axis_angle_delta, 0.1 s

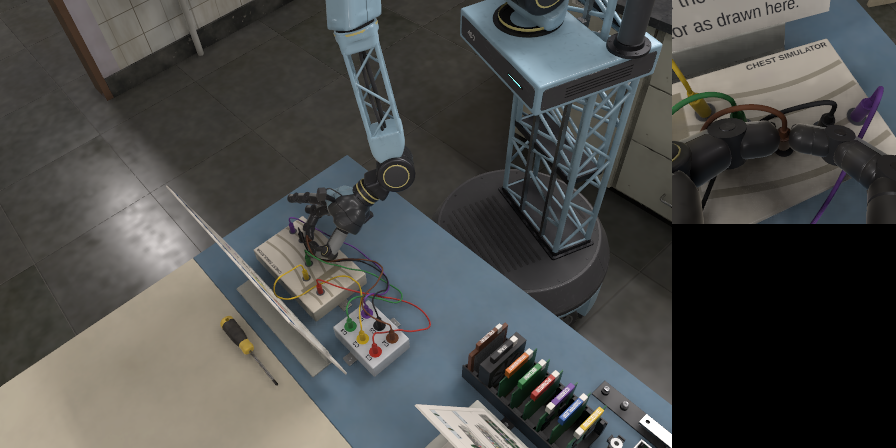R 723 212 64, 79 -7 -61, -10 -99 -1, 5, tips 0 -15 157, 30 125 157, 0 13 160, -30 121 160. Base. Camera 817 1086 1157, -12 -63 -77, -93 34 -13

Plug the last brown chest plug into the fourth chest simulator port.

position: 0.0 0.0 0.0; rotation: 1.00 0.03 -0.02 0.2; gripper: 0.0; thumb: 0.0 1.2 -0.7; index: 0.0 0.0 0.0; middle: 0.0 -2.1 -1.3; ring: 0.0 0.1 -0.1
base: 0.0 0.0 0.0
